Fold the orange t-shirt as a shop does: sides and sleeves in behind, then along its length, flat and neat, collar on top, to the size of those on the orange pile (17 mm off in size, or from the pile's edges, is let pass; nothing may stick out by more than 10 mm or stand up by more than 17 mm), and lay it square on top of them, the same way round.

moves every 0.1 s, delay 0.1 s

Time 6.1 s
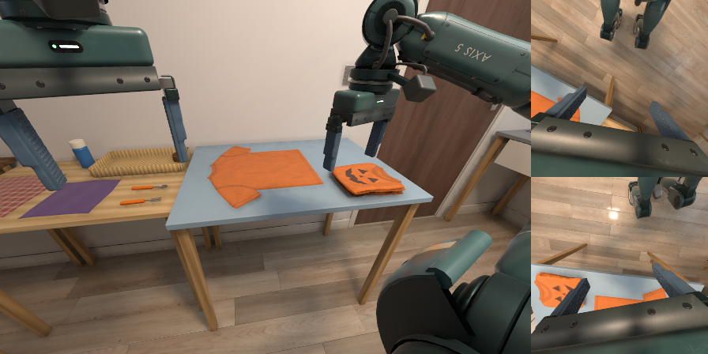C532 R542544335501600499413500451110e604517305 L460527297500600500413500451110e412486241 E471532

hold
R500498500 L500498500
R500492500e500492500 L500492500e500492500
R500483500e500483500 L500483500e500483500
R500476500e500477500 L500476500e500477500
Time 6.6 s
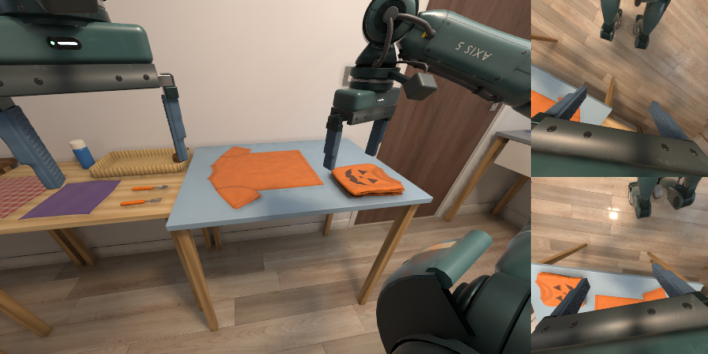C532 R542544335501600499413500451110e604517305 L460527297500600500413500451110e412486240 E471532

R500472500e499475500 L500472500e501476500
R500474500e499475500 L500474500e501477500
R500478500e500478500 L500478500e500478500
R500480500e500479500 L500480500e500479500
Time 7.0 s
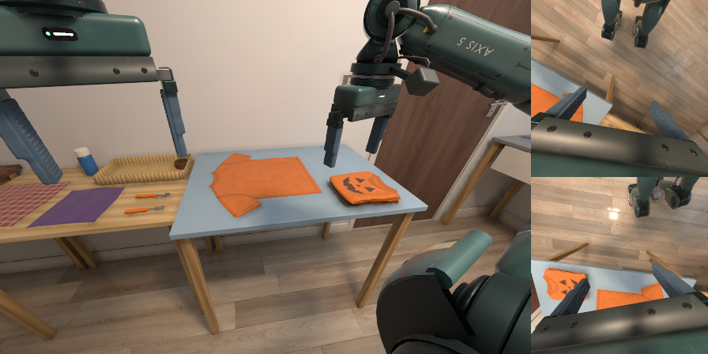C532 R542543335500600499413500451110e604518305 L460526297500600500413500451110e412487241 E471532

R500480500e500479500 L500480500e500479500
R500479500e500479500 L500479500e500479500
R500480500e500480500 L500480500e500479500
R500485500e501483500 L500485500e499480500
